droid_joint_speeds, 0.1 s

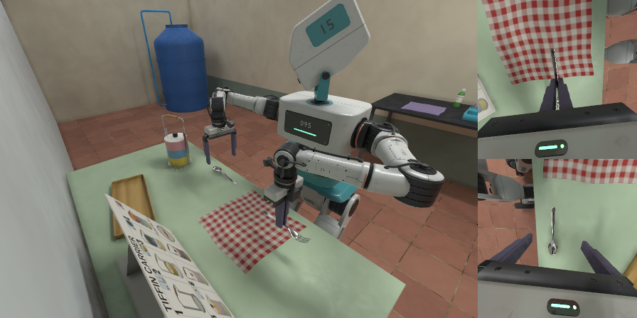R joints 109 79 -96 130 101 -98 -29, 324 -324 124, 0 0 -100, 99 -17 0, 128. L joints 96 34 -91 107 95 -92 -20, 425 121 93, 0 0 -100, -100 5 0, 7. Torso joints 272. Base. Camera 890 439 666, -57 -64 -51, -74 67 -2

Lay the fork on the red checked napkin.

[-0.33, 0.13, -0.27, 0.26, -0.46, 0.40, -0.29, 0.31, -0.02, -0.70, -0.17, -0.65, -0.04, 0.18, 0.03, 1.00, 0.006, 0.000, 0.000, 0.00]
